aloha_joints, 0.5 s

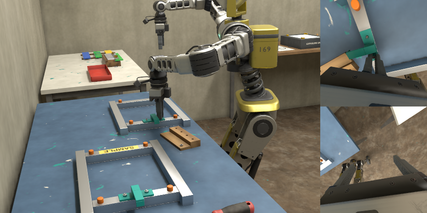R joints -25 116 29 98 113 -87 20, 403 -405 228, 0 0 -100, 0 -100 0, 110. L joints 83 65 -96 122 -99 81 -134, 362 255 49, 0 0 -100, -19 -98 0, 9. Torso joints 420. Base. Camera 221 1638 533, 10 -95 -31, -100 -9 -5
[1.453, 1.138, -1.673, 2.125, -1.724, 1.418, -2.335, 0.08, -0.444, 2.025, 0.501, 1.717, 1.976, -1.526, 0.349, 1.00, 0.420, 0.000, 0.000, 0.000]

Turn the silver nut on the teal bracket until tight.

[1.465, 1.139, -1.678, 2.127, -1.717, 1.420, -2.218, 0.22, -0.445, 2.025, 0.501, 1.718, 1.975, -1.525, 0.349, 1.00, 0.420, 0.000, 0.000, 0.000]
